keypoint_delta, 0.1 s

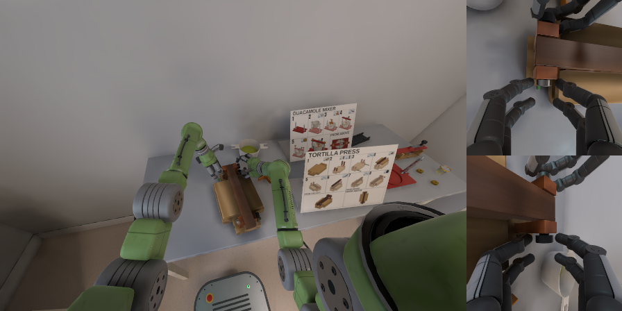R 44 636 513, -52 61 59, -20 -77 61, 34, tips 19 -25 146, 18 25 147, -18 25 146, -18 -24 146. L -79 638 473, 35 93 -7, 31 -18 -93, 32, tips 18 24 147, 18 -24 147, -18 -23 147, -18 23 147. Base. Camera 730, 0 74 68, 100 0 0

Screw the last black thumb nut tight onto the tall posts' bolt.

R501504498497492507500497500t500500500i500500500m500500500r500500500 L499499503500499498503500489t500500500i500500500m500500500r500500500 B500500500
